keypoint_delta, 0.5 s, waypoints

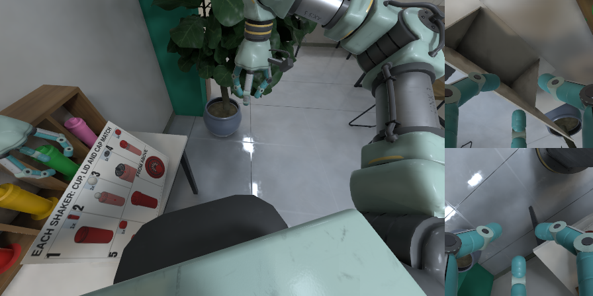R 80 263 409, 0 100 0, -97 0 -26, 43, tips 0 -30 147, 25 15 146, -26 15 147. L -454 336 217, 7 99 7, -96 5 27, 49, tips 0 33 147, 28 -17 146, -28 -16 146. Base. Head -15 52. Camera 1439, 0 79 61, 100 0 0

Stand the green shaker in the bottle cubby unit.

R501500501503501500495501498t500500500i500500500m500500499 L518501500531507469541481515t500500500i500500500m500500500 B500500500
